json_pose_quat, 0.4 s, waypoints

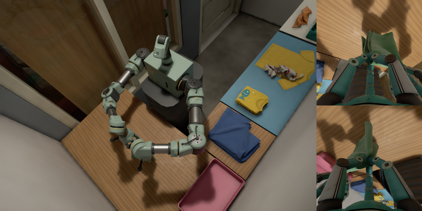R 519 111 1050, 0 12 -99, -87 -49 -6, 8, tips 0 -15 146, 3 2 146, -14 8 145. L 524 233 1050, 0 -12 -99, 87 -48 6, 6, tips 0 4 143, -5 -4 145, -21 -8 142. Base. Camera 542 605 2204, -24 -41 -88, -67 73 -16
{"right": {"position": [0.519, 0.111, 1.050], "rotation": [0.052, -0.862, 0.503, 0.032], "gripper": 0.008, "thumb": [0.000, -0.015, 0.146], "index": [0.003, 0.002, 0.146], "middle": [-0.014, 0.008, 0.145]}, "left": {"position": [0.524, 0.233, 1.050], "rotation": [0.052, 0.861, 0.506, -0.032], "gripper": 0.006, "thumb": [0.000, 0.004, 0.143], "index": [-0.005, -0.004, 0.145], "middle": [-0.021, -0.008, 0.142]}, "base": [0.000, 0.000, 0.000]}

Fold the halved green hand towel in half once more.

{"right": {"position": [0.511, 0.110, 1.074], "rotation": [0.051, -0.862, 0.503, 0.033], "gripper": 0.024, "thumb": [0.000, 0.010, 0.130], "index": [-0.028, -0.016, 0.115], "middle": [0.015, -0.009, 0.122]}, "left": {"position": [0.516, 0.233, 1.074], "rotation": [0.052, 0.861, 0.506, -0.033], "gripper": 0.021, "thumb": [0.000, -0.016, 0.129], "index": [-0.030, 0.018, 0.116], "middle": [0.004, 0.002, 0.129]}}
